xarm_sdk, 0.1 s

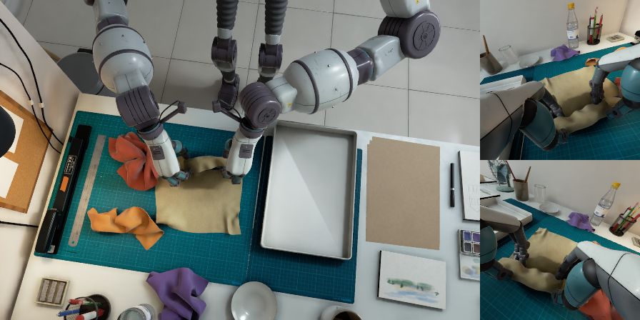R 655 -113 34, -20 26 -94, 97 14 -17, 25, tips 22 36 153, 30 78 155, 6 84 154. L 634 8 35, -12 -31 -94, -97 -15 18, 21, tips 22 -37 153, 30 -76 154, 5 -81 154. Base. Camera 924 78 1038, -29 -3 -96, -14 99 1
right.set_servo_cartesian([654.9, -113.5, 34.4, -169.8, -16.5, 95.5])
right.set_gripper_position(180)
right.move_thumb(21.6, 35.7, 153.3)
right.move_index(29.8, 78.4, 154.9)
right.move_middle(6.3, 84.2, 153.9)
left.set_servo_cartesian([633.5, 7.6, 34.6, 169.4, -16.6, -78.0])
left.set_gripper_position(151)
left.move_thumb(22.3, -37.4, 152.6)
left.move_index(29.9, -76.5, 153.7)
left.move_middle(5.4, -81.3, 154.4)
base.move(0.0, 0.0, 0.0)

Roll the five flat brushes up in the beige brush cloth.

right.set_servo_cartesian([656.9, -111.5, 36.0, -161.2, -16.0, 93.5])
right.set_gripper_position(64)
right.move_thumb(21.5, 42.8, 151.8)
right.move_index(29.7, 72.5, 153.4)
right.move_middle(6.1, 81.9, 153.7)
left.set_servo_cartesian([636.6, 10.5, 37.1, 160.7, -15.8, -75.6])
left.set_gripper_position(37)
left.move_thumb(22.1, -42.2, 151.5)
left.move_index(29.7, -75.3, 152.8)
left.move_middle(5.4, -77.2, 153.4)
base.move(0.1, 0.1, 0.0)
